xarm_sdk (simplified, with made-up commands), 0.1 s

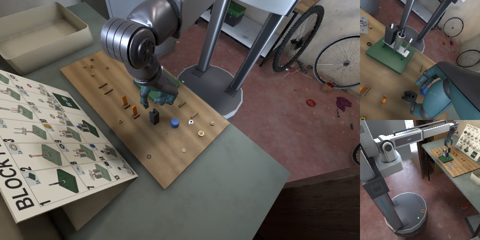R 786 42 918, 27 -8 -96, -92 28 -28, 37, tips 15 22 122, 24 73 123, 6 73 123, -9 31 79, -18 32 70. Base. Camera 1005 237 1325, -46 -21 -86, -57 82 11
arm.set_servo_cartesian([786.4, 42.4, 918.2, -163.8, 0.3, -107.1])
arm.set_gripper_position(334)
arm.move_thumb(15.0, 21.8, 121.9)
arm.move_index(23.8, 73.4, 123.3)
arm.move_middle(6.2, 73.4, 123.1)
arm.move_ring(-8.6, 31.2, 78.6)
arm.move_little(-17.9, 32.4, 70.1)
base.move(0.0, 0.0, 0.0)

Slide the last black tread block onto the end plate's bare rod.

arm.set_servo_cartesian([791.3, 49.1, 908.9, -162.9, 0.1, -101.0])
arm.set_gripper_position(336)
arm.move_thumb(15.2, 21.6, 121.9)
arm.move_ring(-8.5, 31.0, 78.1)
arm.move_little(-17.6, 32.3, 70.2)
base.move(0.0, -0.2, 0.0)
